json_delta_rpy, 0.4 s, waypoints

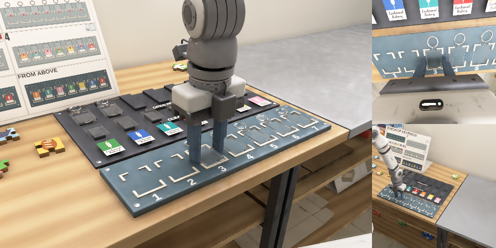R 451 41 14, 3 -2 -100, 36 -93 3, 39. Camera 0 197 317, 85 -23 -47, -24 -97 2

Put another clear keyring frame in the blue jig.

{"arm": {"position": {"x": -0.1, "y": 0.0, "z": -1.6}, "rotation": {"roll": 1.0, "pitch": 1.6, "yaw": 0.0}, "grip": 0.33}}
